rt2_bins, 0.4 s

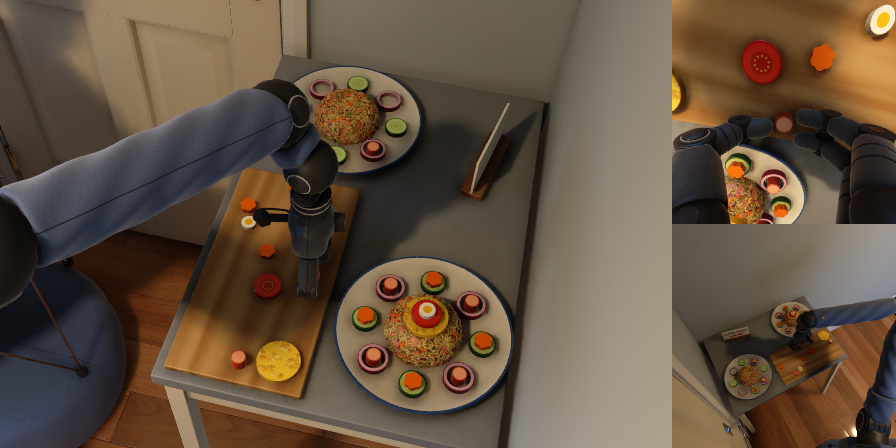R 483 -640 32, 2 1 -100, 65 76 2, 26, tips 0 -25 158, 15 23 160, -15 23 161. Base. Camera 54 -1270 1181, 36 48 -80, 81 -58 2

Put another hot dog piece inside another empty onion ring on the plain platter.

0 127 128 121 128 128 128 213 128 128 128 128 128 128 128 128 128 128 128 128
